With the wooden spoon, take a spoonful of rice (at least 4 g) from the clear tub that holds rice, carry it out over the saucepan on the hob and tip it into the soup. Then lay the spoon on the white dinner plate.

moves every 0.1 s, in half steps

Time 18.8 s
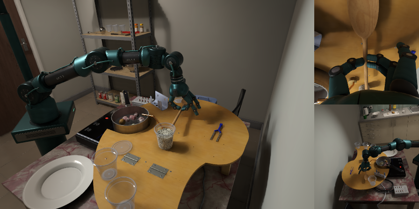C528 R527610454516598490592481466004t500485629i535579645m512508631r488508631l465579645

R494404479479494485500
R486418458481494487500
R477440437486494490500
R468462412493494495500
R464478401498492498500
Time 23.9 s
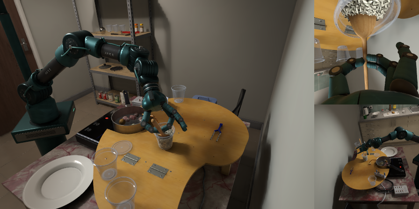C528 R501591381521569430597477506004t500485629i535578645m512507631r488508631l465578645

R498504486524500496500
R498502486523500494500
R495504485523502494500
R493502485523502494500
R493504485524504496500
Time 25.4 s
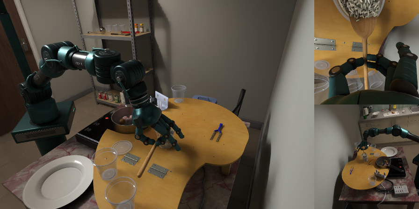C528 R497597373529594484592468476004t500485629i535578645m512507631r488508631l465578645

R498498498511502496500
R498500500t500515491m500486489r500487491
R498498500504500497500
R500500500
hold
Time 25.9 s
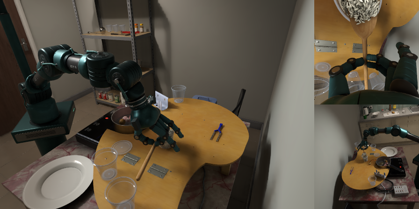C528 R496597373531594489591467473004t500485629i535578645m512507631r488507631l465578645

hold
hold
hold
hold
hold
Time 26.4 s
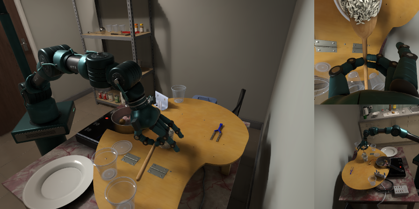C528 R496597373531594489591467473004t500485629i535578645m512507631r488507631l465578645

R500498502502500500500
R498496502
R496494503506500499500
R493492507508498499500
R488492512510496498500
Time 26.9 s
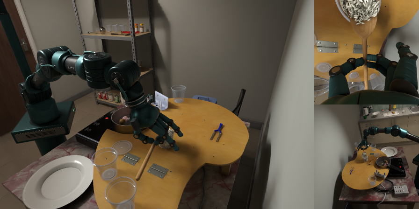C528 R496596374532595493591468473004t500485629i535578645m512507631r488507631l465578645

R484490523508494499500
R475492533508492499500
R470494546506488499500
R464498551506484499500
R464498557504484499500
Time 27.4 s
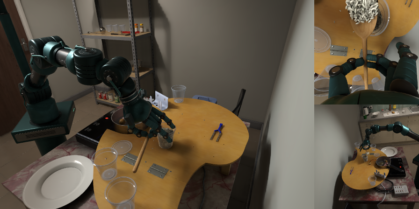C528 R490594383533594501592468479004t500485629i535578645m512507631r488507631l465578645

R460498560502484500500
R461496564502482500500
R460498562502482500500
R462500562502482502500
R463498564502482502500
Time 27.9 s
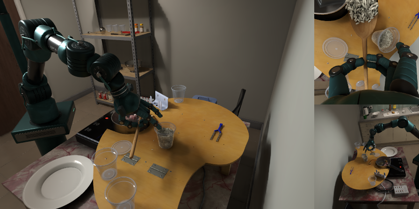C528 R480594398533594507594467492004t500485629i535578645m512507631r488507631l465578645

R463498564502482502500
R461498566502482500500
R461500566502482500500
R464498561500484500500
R469496554496486501500
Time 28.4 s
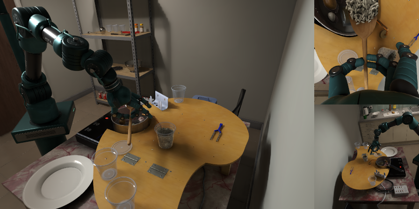C528 R471594413532594512594467505004t500485629i535578645m512507631r488507631l465578645

R476496545490488500500
R482494534484490499500
R492492522475494498500
R498490511469498497500
R501488506464498494500
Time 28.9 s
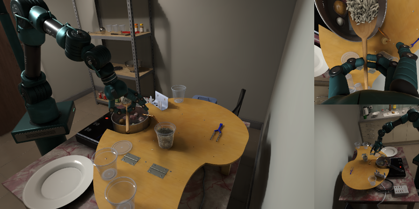C528 R466592421533594499593468518004t500485629i535578645m512507631r488507631l465578645

R501488506462500495500
R503490508460500495500
R503492508459500495500
R502490510459500495500
R502492514460500495500
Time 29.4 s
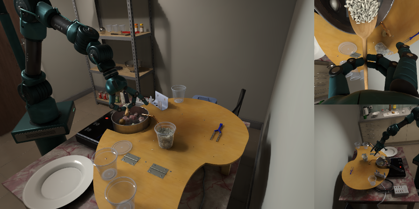C528 R467590422538587469591471529004t500485629i535578645m512507631r488507631l465578645

R501492516460500495500
R501492518460500495500
R500490520460502495500
R500488522460502493500
R498484525460500493500
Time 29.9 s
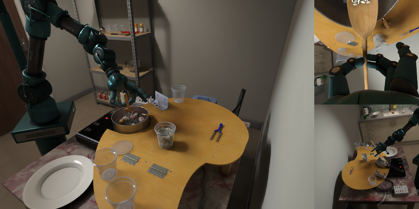C528 R467587426542570442590477538004t500485629i535578645m512507631r488507631l465578645

R498482525460500495500
R498484525463500496500m500485488r500487492
R498486525467500496500
R497490519473500495500
R499492514479502496500
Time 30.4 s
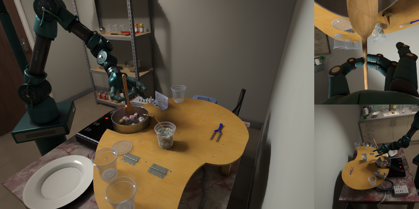C528 R466583432546548425588485544004t500485629i535578645m512507631r488507631l465578645

R500496510486502499500
R501498508492500499500
hold
R500500500498500500500
hold
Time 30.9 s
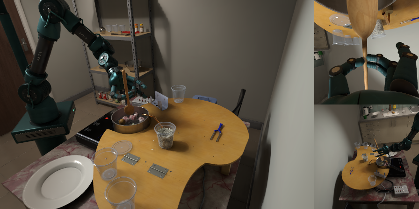C528 R466582433546543422588487545004t500485629i535578645m512507631r488507631l465578645

hold
hold
R500492498502500500500
R499484494504500499500
R500470490510502500500
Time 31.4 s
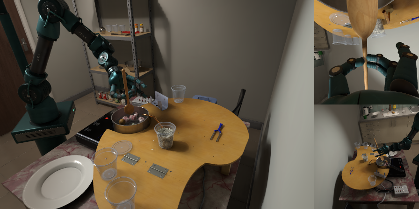C528 R466580433546543422589486544004t500485629i535578645m512507631r488507631l465578645

R499460484514502501500
R491454473521504502500
R479460463525504502500
R462474448531504501500
R448494438535504502500
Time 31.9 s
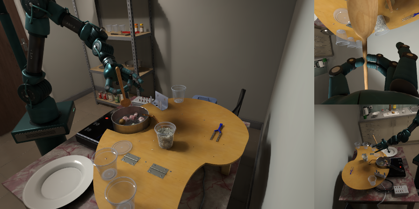C528 R462572425543557430590480539004t500485629i535578645m512507631r488507631l465578645

R430518427539504501500
R419540421539506503500
R408554417541506503500
R406562419543506502500
R402564420545506502500
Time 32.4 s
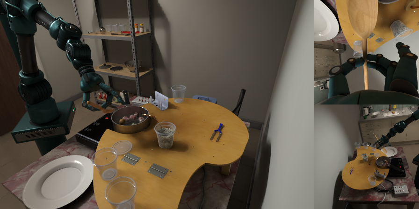C528 R443582406538579451592471526004t500485629i535578645m512507631r488507631l465578645

R403568422543506502500
R401570426543506502500
R404574430541506503500
R408580437539506503500
R413588442535504502500
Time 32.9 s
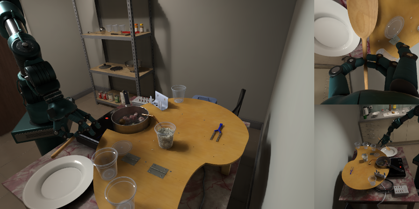C528 R419600388534592480594468510004t500485629i535578645m512507631r488507631l465578645

R418594450529504501500
R423600455525504502500
R437600465518502501500
R448600471513502502500
R462590480506502501500
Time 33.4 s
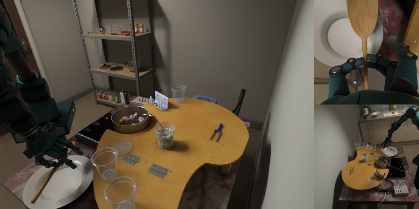C528 R402625378533595498595467501004t500485629i535578645m512507631r488507631l465578645

R473580487504502501500
R486562492
R493546495
R498526500500500500500
R500516500
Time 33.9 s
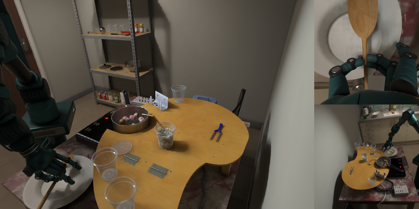C528 R398639376532595499595468500004t500485629i535578645m512507631r488507631l465578645

R502508500
hold
hold
hold
hold
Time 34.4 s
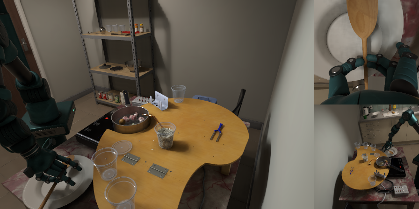C528 R398640376532595499595468500004t500485629i535578645m512507631r488507631l465578645

hold
hold
hold
hold
hold
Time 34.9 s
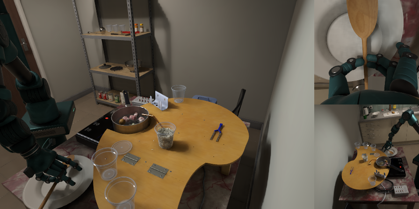C528 R398640376532595499595468500004t500485629i535578645m512507631r488507631l465578645

hold
hold
hold
Rt500514492m500485487
hold
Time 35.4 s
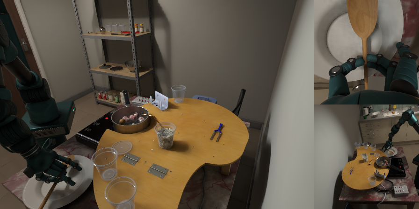C528 R398640376532595499595468500004t500485629i535578645m512507631r488507631l465578645

R500502500
R498506500
R498510500
R500510500
R500512500
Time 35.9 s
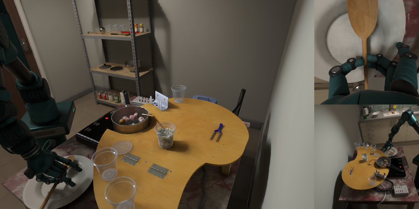C528 R398642376532595500595468500004t500485629i535578645m512507631r488507631l465578645

R500512500
R500512500
R500512500
R500512500
R500512500
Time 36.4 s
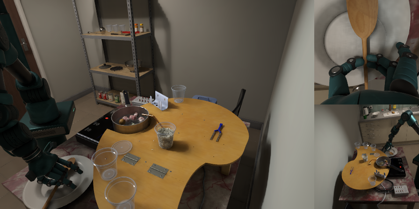C528 R398645376532595499595468500004t500485629i535578645m512507631r488507631l465578645

R500512500
R500500500
hold
hold
hold
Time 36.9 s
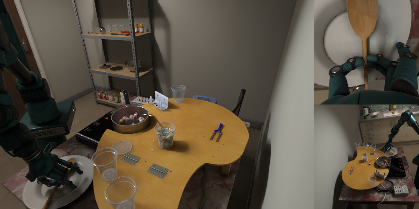C528 R398645376532595499595468500004t500485629i535578645m512507631r488507631l465578645

hold
hold
hold
Rt500509495m500490493r500493496
Rt500502499m500498499r500499499
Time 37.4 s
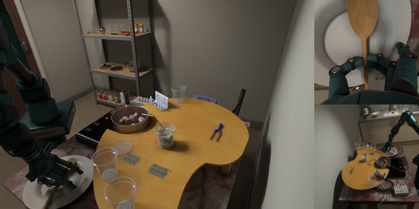C528 R398645376532595499595468500004t500485629i535578645m512507631r488507631l465578645

Rt500499500m500501500r500501500
hold
Rt500498500m500501500r500501500
Rt500498500m500501500r500501500
Rt500495500i500502499m500505500r500505500l500502499
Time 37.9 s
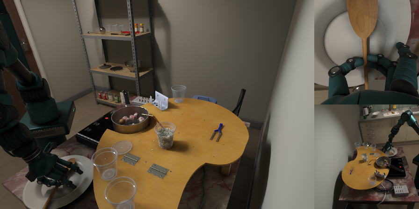C528 R398645376532595499595468500007t500484629i535578645m512509631r488509631l465578645

Rt500492500i500511494m500509500r500510500l500512494
Rt500490500i500517491m500512500r500512500l500514492
Rt500490500i500515491m500513500r500512500l500517490
Rt500490500i500512492m500512500r500511500l500514490
Ri500510493l500511492
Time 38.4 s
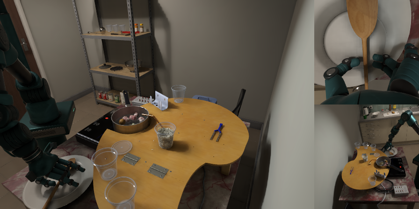C528 R398645376532595499595468500032t500473629i535594635m512523631r488523631l465596635

Rt500496500
Ri500505496l500504497
hold
hold
hold
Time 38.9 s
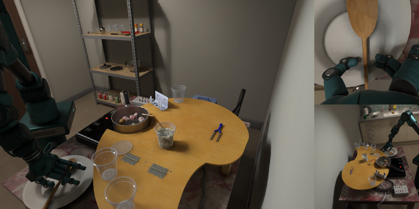C528 R398645376532595499595468500040t500470628i535602629m512528631r488528631l465603629

hold
hold
hold
hold
hold
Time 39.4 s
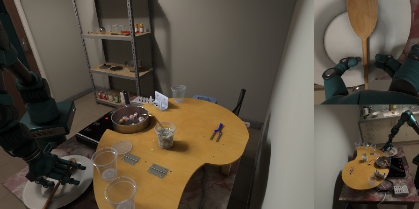C528 R398645376532595499595468500040t500469629i535603629m512528631r488528631l465603629

R500498500
R500494500
R500486500
R500468500
R500446500
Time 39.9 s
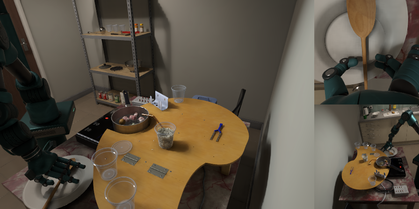C528 R398642376532595500595468500040t500469629i535603629m512528631r488528631l465603629

R500424500
R500414500
R500412500
R500422500
R500444500
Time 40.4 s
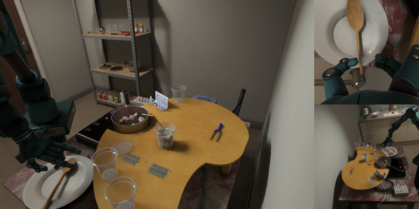C528 R398622376532595499595468500040t500469629i535603629m512528631r488528631l465603629

R500466500
R500484500
hold
hold
hold
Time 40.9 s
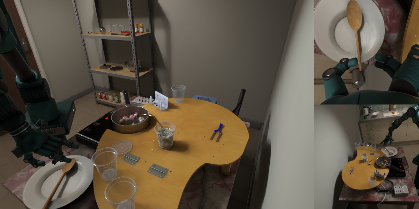C528 R398617376532595499595468500040t500469629i535603629m512528631r488528631l465603629

hold
hold
hold
hold
hold
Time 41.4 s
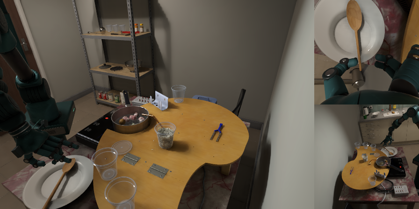C528 R398617376532595499595468500040t500469629i535603629m512528631r488528631l465603629

hold
hold
hold
hold
hold
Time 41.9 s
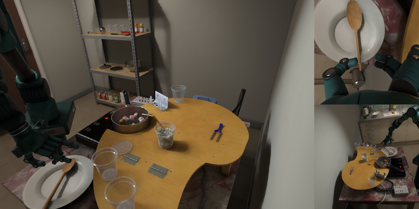C528 R398617376532595499595468500040t500469629i535603629m512528631r488528631l465603629

hold
hold
hold
hold
hold
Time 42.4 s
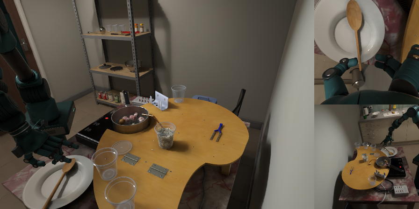C528 R398617376532595499595468500040t500469629i535603629m512528631r488528631l465603629

hold
hold
hold
hold
hold
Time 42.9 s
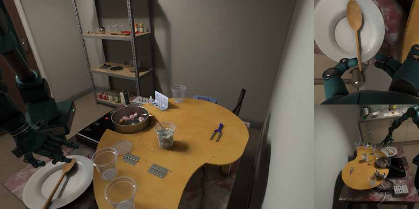C528 R398617376532595499595468500040t500469629i535603629m512528631r488528631l465603629

hold
hold
hold
hold
hold
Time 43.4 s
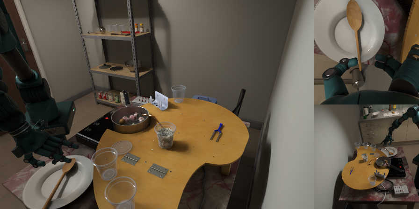C528 R398617376532595499595468500040t500469629i535603629m512528631r488528631l465603629

hold
hold
hold
hold
hold
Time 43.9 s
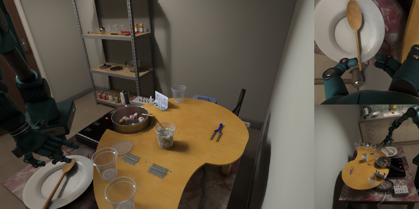C528 R398617376532595499595468500040t500469629i535603629m512528631r488528631l465603629

hold
hold
hold
hold
hold
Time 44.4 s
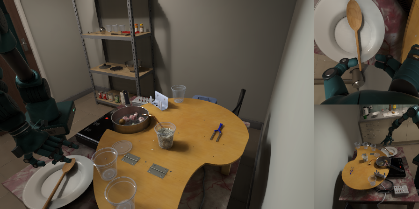C528 R398617376532595499595468500040t500469629i535603629m512528631r488528631l465603629

done
